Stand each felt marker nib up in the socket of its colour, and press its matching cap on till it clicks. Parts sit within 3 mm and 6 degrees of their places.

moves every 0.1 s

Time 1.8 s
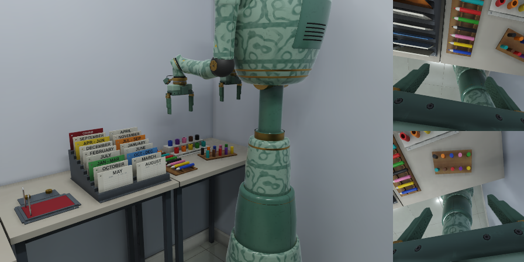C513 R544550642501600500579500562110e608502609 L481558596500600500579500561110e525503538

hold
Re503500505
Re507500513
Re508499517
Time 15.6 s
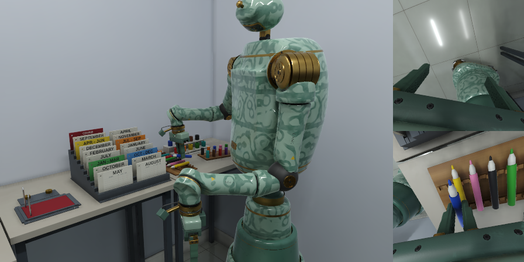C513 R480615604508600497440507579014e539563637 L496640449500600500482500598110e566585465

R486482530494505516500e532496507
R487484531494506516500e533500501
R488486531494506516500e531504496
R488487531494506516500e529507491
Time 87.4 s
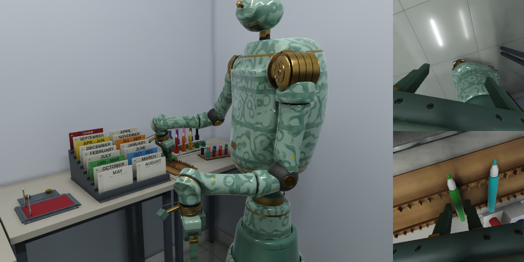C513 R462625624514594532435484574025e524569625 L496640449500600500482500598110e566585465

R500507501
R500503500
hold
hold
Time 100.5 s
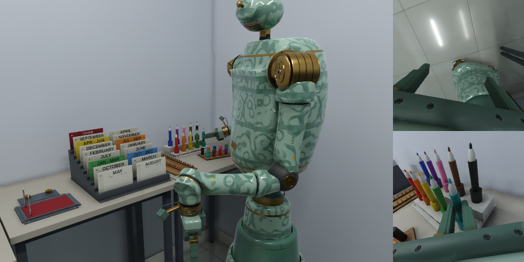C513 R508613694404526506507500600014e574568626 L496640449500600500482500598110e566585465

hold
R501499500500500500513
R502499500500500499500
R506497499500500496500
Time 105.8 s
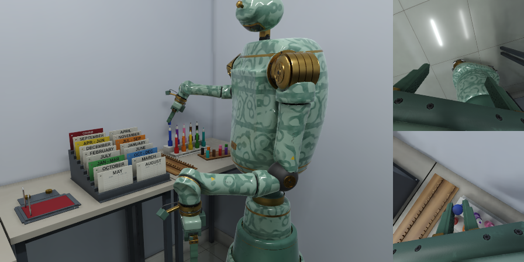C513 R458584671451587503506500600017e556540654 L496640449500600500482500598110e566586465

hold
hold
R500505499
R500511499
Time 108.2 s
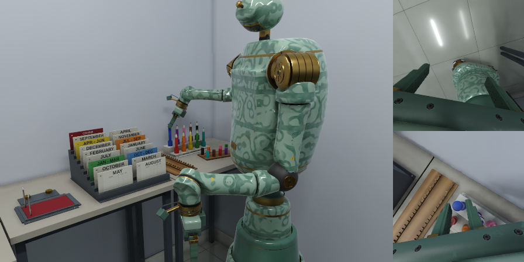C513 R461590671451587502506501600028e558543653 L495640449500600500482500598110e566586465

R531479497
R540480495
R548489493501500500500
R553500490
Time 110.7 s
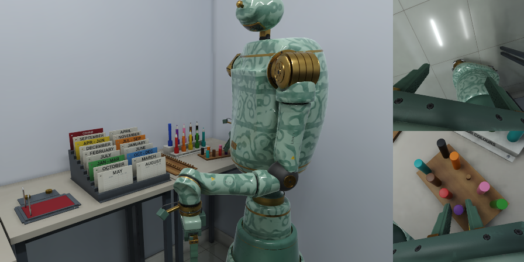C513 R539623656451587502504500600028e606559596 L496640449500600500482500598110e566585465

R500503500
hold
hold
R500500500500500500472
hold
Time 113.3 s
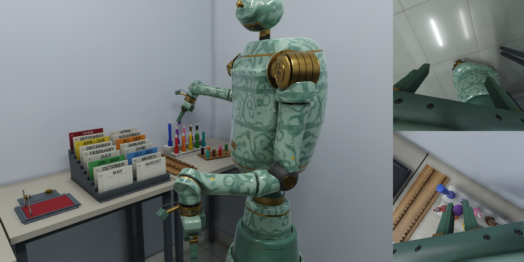C513 R471584679451587503506500600017e565545650 L496640449500600500482500598110e566585465

R489500505
R497500501500500500500
hold
hold
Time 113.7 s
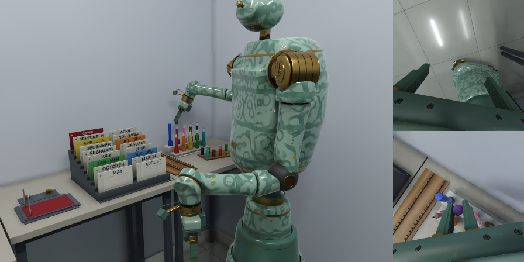C513 R468585680451587503507500600017e562544651 L496640449500600500482500598110e566585465

R501502499
R502506499
R502511499
R502515499
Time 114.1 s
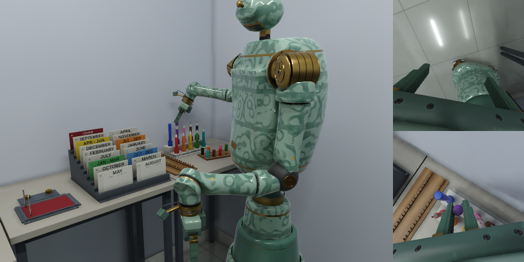C513 R468587679451587503507500600017e562545651 L496640449500600500482500598110e566585465

R501517500
R500516500
R500514500500500499500
R501514500
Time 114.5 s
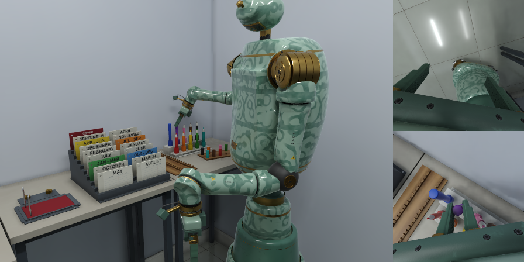C513 R468592679451587503507500600017e562547649 L496640449500600500482500598110e566585465

R501514500499500498500
hold
hold
R501507500499500499500
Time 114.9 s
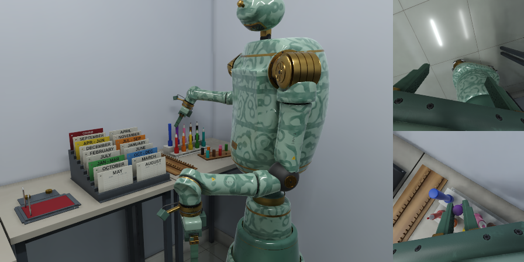C513 R468592679451587503507500600017e562547649 L496640449500600501482499598110e566585465

R501502500499500500500
R500500501
R500500500500500500511
R500500500500500500500
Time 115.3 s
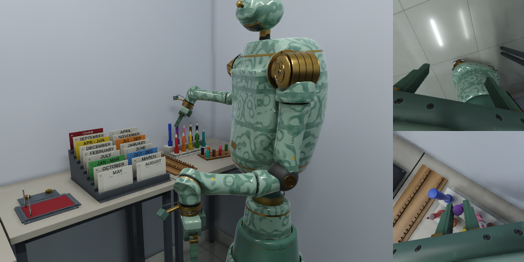C513 R468592679451587503507501600028e562547649 L496640449500600500482500598110e566585465

R500499500
hold
R502498499
R511496498
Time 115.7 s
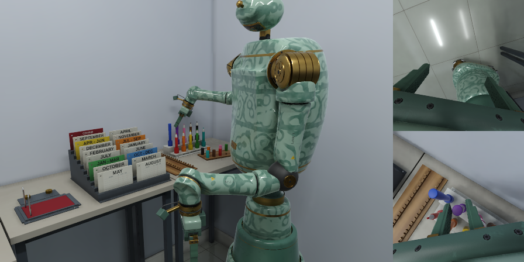C513 R468592679451587503507501600028e562547649 L496640449500600500482500598110e566585465

R521495498
R531499496e526507488
R540505494500499500500
R544510493
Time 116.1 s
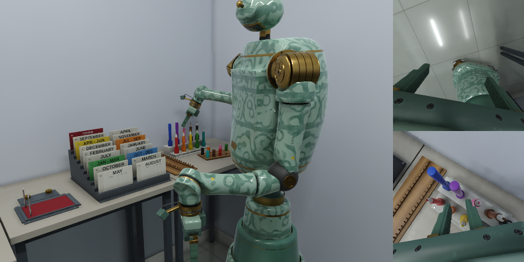C513 R481592678451587503506501600028e573550645 L496640449500600500482500598110e566585465

R545514492
R545517492
R544518492
R545519492500499500500e529507469
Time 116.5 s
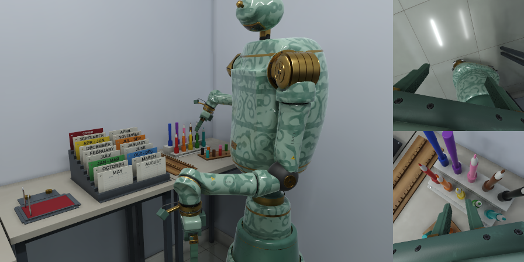C513 R501599675450587503506500600028e589552634 L496640449500600500482500598110e566585465

R545519491e526507468
R543519491e524505469
R543520492500500499500e521503470
R541520493
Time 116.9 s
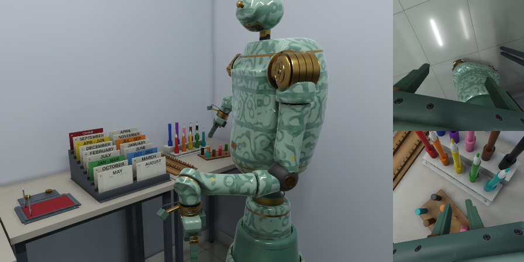C513 R520607671451587502505500600028e599555620 L496640449500600500482500598110e566585465

R536519493501499499500
R526518495
R515514497
R507508498
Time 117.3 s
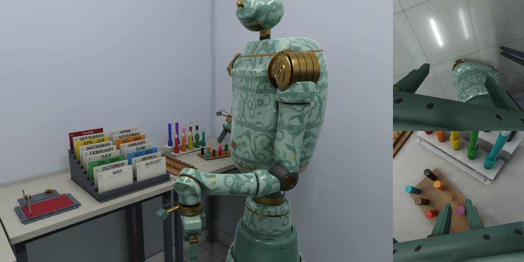C513 R532615669451587503504499600028e603556612 L496640449500600500482500598110e566585465

hold
R500500500
hold
hold
hold
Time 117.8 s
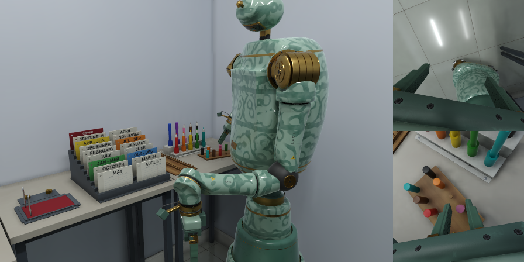C513 R532615669451587502504499600028e604556611 L496640449500600500482500598110e566585465

R500511500499500501500
R500521501
R500520501
R500514500
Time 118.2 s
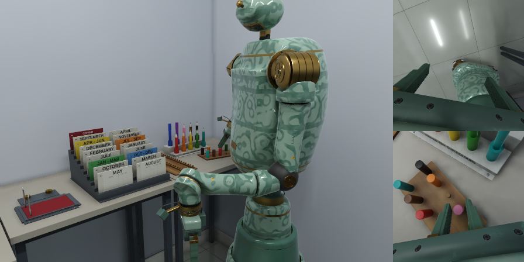C513 R532623669450587502504501600028e601559611 L496640449500600500482500598110e566585465

R500508500
R500504500
hold
hold
R500499500500500500472
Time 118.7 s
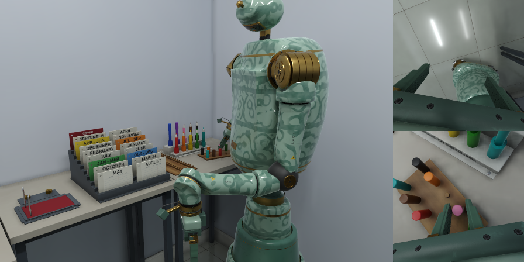C513 R532624669450587502504500600028e600560610 L496640449500600500482500598110e566585465

hold
hold
hold
R500498500
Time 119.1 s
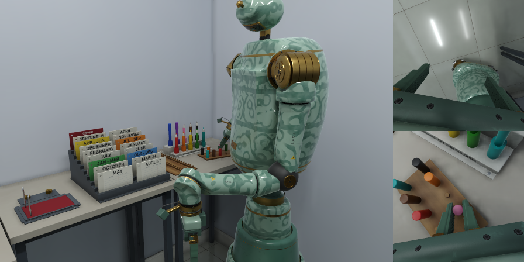C513 R532624669450587502504500600017e600560611 L496640449500600500482500598110e566585465

R500489499e503498499
R499477500e507492502
R493467502e508487509
R486461505
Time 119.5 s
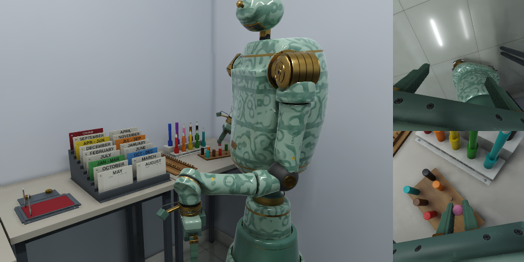C513 R530613670451587502504500600017e602557612 L496640449500600500482500598110e566585465

R474462509
R465466513500501500500
R459470515
R457473515
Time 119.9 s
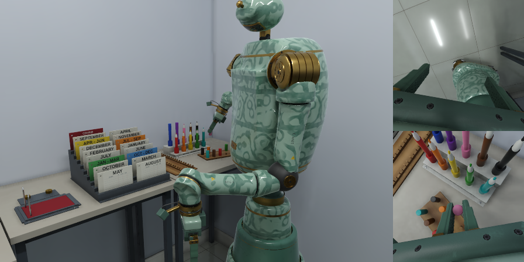C513 R515599675451587502505500600017e599550626 L496640449500600500482500598110e566585465

R455475516e472493535
R455477516e469493533
R456478516500501501500e467490532
R455479516e464489530
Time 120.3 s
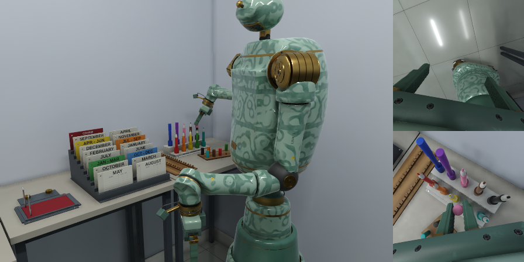C513 R495589682450587502506501600017e586546641 L496640449500600500482500598110e566585465

R457481516e463490526
R461485515500500500500
R470491512
R480497508
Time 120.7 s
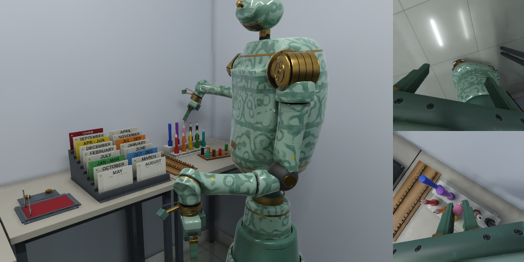C513 R480584688451587502506501600017e571542650 L496640449500600500482500598110e566585465

R490499504
hold
R501500500500501500500
R501500500
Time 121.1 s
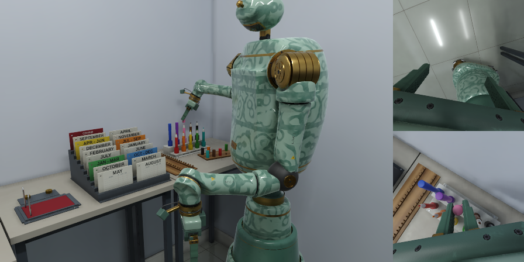C513 R478584688450587502507501600017e568541651 L496640449500600500482500598110e566585465

hold
hold
R500503499
R501507499
R501512499
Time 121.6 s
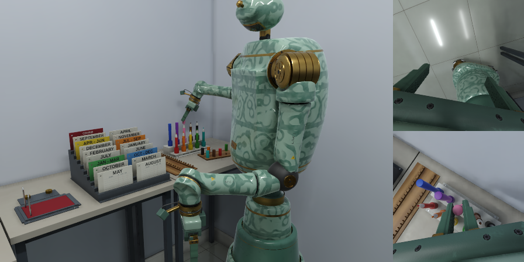C513 R478586688451587502507501600017e568542651 L496640449500600500482500598110e566585465

R501515499
R500516500
R500516500
R500514500501500499500
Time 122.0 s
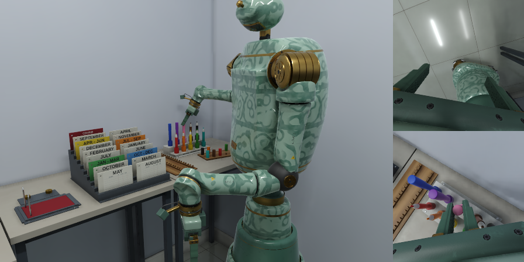C513 R478592688450587503507501600017e568545650 L496640449500600500482500598110e566585465

R501513499500500498500
R501514500
hold
hold
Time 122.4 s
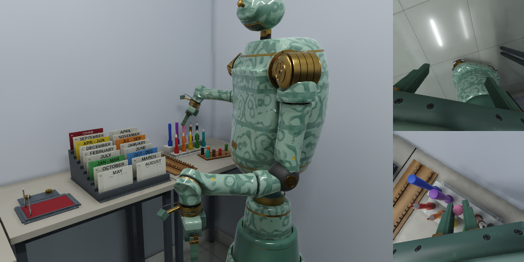C513 R478592688450587503507500600017e567545650 L496640449500600501482499598110e566585465

R502507501
R502501501499500499500 L499499501
R501500501499500500500
R500500500500500500511
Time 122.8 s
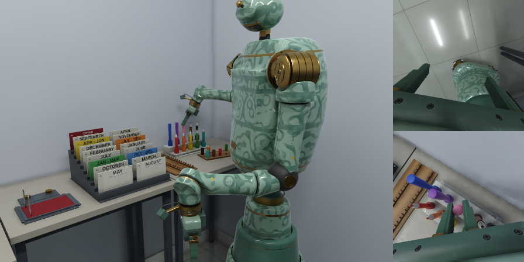C513 R478592688451587502507501600018e568544650 L496640449500600500482500598110e566585465

R500499499
hold
hold
R502498500
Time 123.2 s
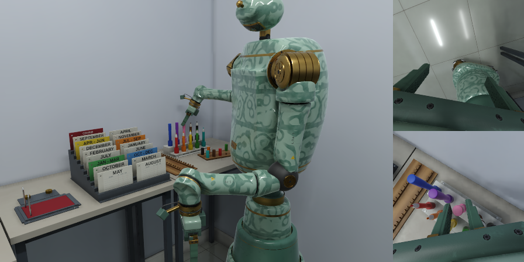C513 R478592688451587503507500600028e568544650 L496640449500600500482500598110e566585465

R509492499
R518485498
R529480495
R536480490500499500500
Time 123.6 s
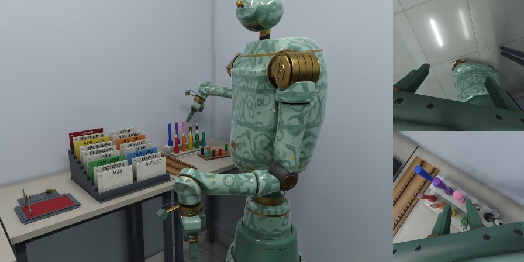C513 R488585687451587503506500600028e575543648 L496640449500600500482500598110e566585465

R539491480e534509478
R538505471e533521467
R534517465e531523463
R531525463500499500500
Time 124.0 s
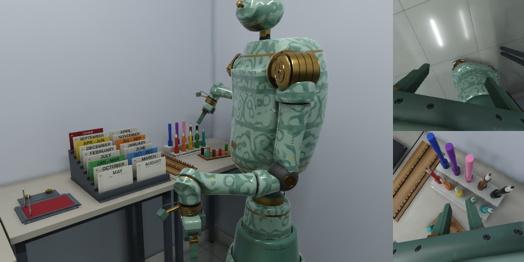C513 R503589674450587503506500600028e589549636 L496640449500600500482500598110e566585465

R526529463
R524531463
R523532463
R522532463e514516453
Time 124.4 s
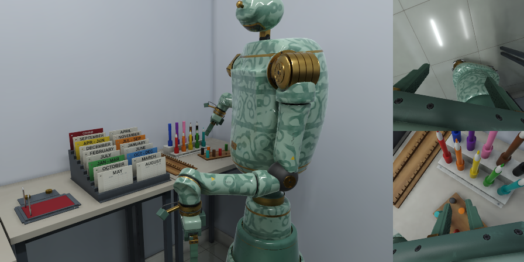C513 R514602658450587503505500600028e600556618 L496640449500600500482500598110e566586465

R521531466500499500500e510514454
R518529471e508510460
R513524479e504507470
R507517487e500505481
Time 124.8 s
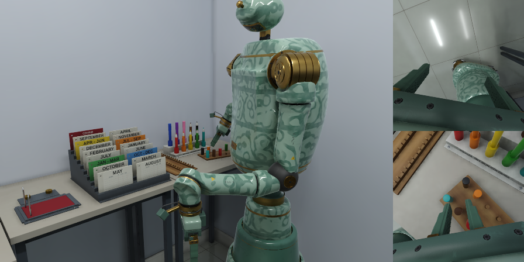C513 R521614647450587503504499600028e603561600 L496640449500600500482500598110e566585465

R504510494e499503491
hold
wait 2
R500500500
R500502500
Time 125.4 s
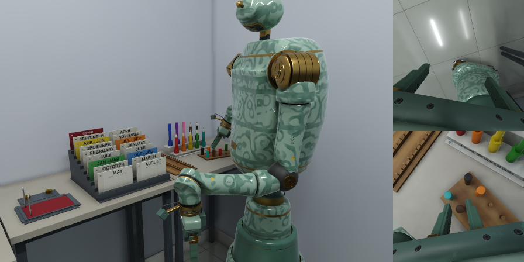C513 R522615646451587503504499600028e603562598 L496640449500600500482500598110e566585465

R500512500
R500522500
R500521500
R500514500
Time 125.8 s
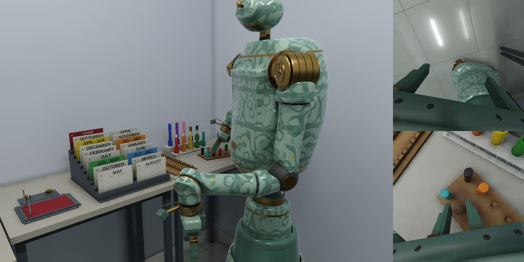C513 R522623646450587502504500600028e601564596 L496640449500600500482500598110e566585465

R500507500
R500503500
hold
hold
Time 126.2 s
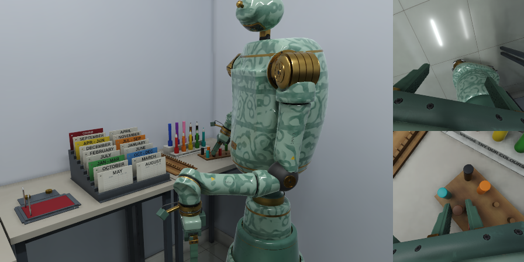C513 R521625646451587502504500600028e600565596 L496640449500600500482500598110e566585465

R500499500499500499472
hold
R500500501500500500500
hold
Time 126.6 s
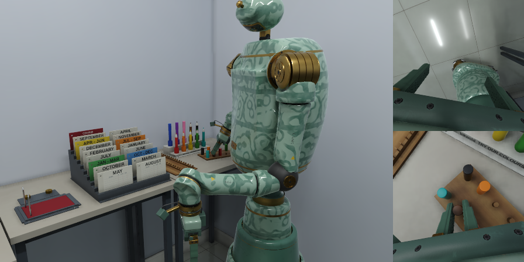C513 R521625647451587502504500600017e600565597 L496640449500600500482500598110e566585465

R501498500
R500488500e502498500
R499477501
R496467506
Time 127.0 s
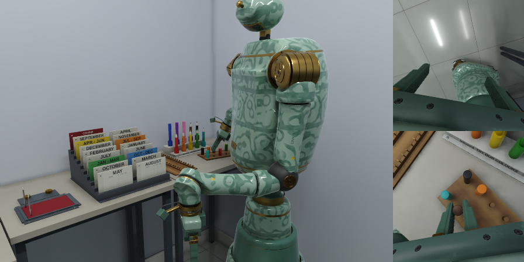C513 R521618647451587502504500600017e602564597 L496640449500600500482500598110e566585465

R491461514
R484461525e497487540
R479466533e489489546
R476470539e483489549
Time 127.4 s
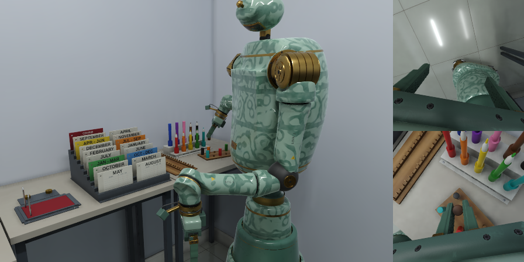C513 R514602659451587502504500600017e601558614 L496640449500600500482500598110e566585465

R475474541500501500500e478489546
R474476543
R473478543
R473479543
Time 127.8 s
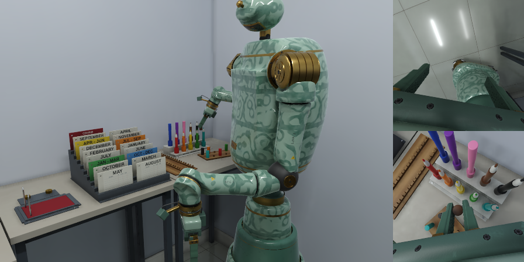C513 R502592677451587502505501600017e590552633 L496640449500600500482500598110e566585465

R473479543500501501500
R474481540
R476485536501501500500
R481491528
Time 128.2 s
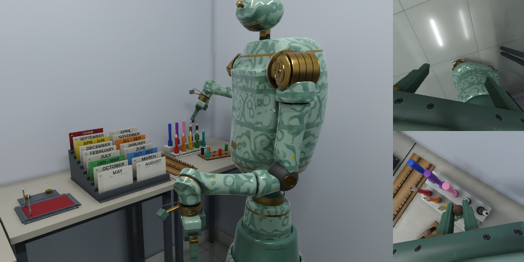C513 R491584693451587502506501600017e576545647 L496640449500600500482500598110e566585465

R485497518
R492501508
hold
R501500500
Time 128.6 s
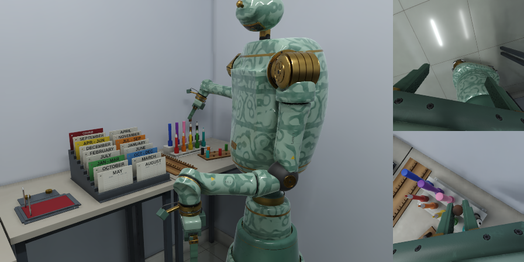C513 R488584697451587502506501600017e570543650 L496640449500600500482500598110e566585465

hold
hold
R501503499
R502507499
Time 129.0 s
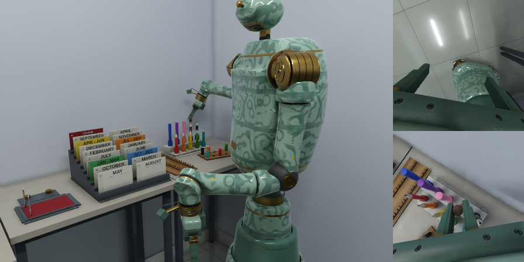C513 R488585697451587502506501600017e570544649 L496640449500600500482500598110e566585465

R502511499500500501500e499510495
R501515499
R500517499
R500516500500500499500
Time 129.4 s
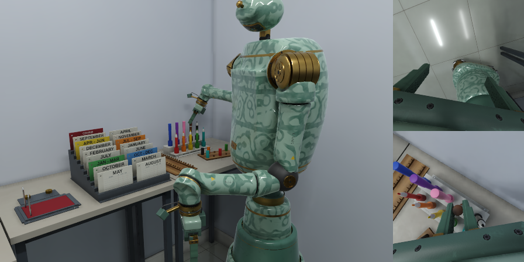C513 R488592696450587502506501600017e570548647 L496640449500600500482500598110e566585465

R500513500
R501513500500500498500
R501513500
hold
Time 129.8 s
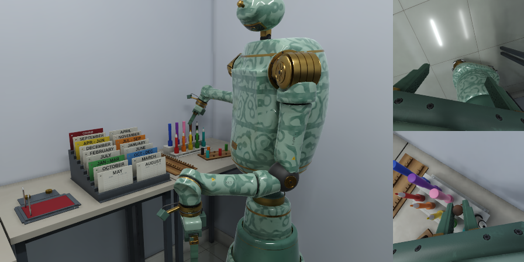C513 R488593696450587503506500600017e569548647 L496640449500600501482499598110e566585465

hold
hold
R502506501
R502501501499500499500
R501500500499500500500
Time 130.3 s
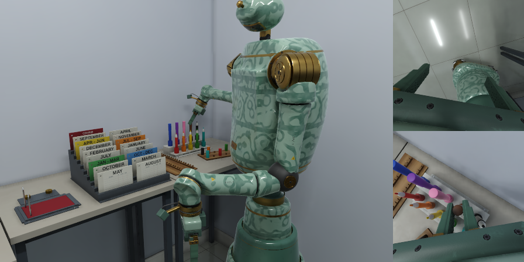C513 R488592696451587503506500600017e570548647 L496640449500600500482500598110e566585465

R501499500499500500511
R501499499500500500500
hold
R500499500
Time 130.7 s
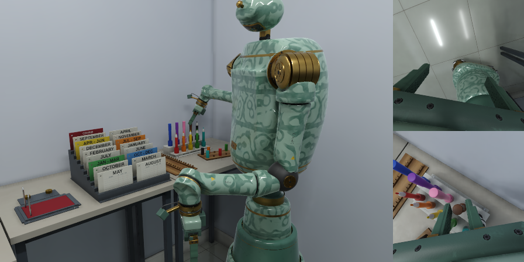C513 R488592696450587503506500600028e570548647 L496640449500600500482500598110e566585465

R501498500
R508493499
R517486498
R526479496
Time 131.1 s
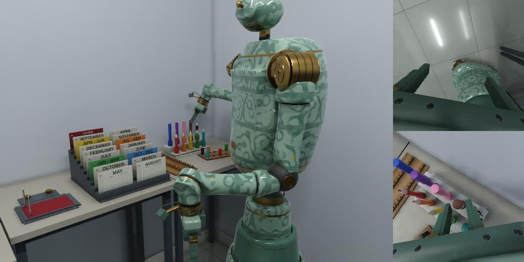C513 R492589696450587503506500600028e573547646 L495640449500600500482500598110e566585465

R531477490
R530487477
R524500464500499500500
R514512456e525513473
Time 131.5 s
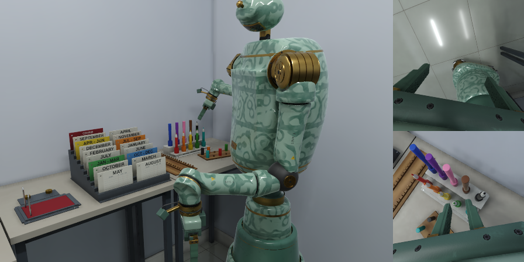C513 R504584687450587503506500600028e587546640 L496640449500600500482500598110e566585465

R507520454e518517472
R502525455e513519472
R500527458e509519473
R499530460499499500500e506521471
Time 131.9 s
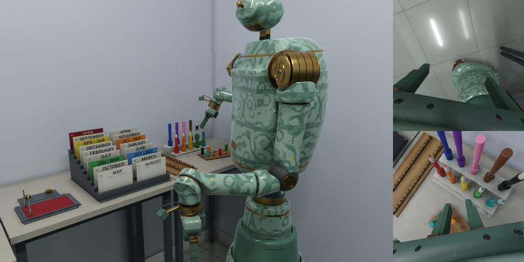C513 R506594668450587503506500600028e594554627 L496640449500600500482500598110e566585465

R499533464
R499537472
R500537482
R500531491
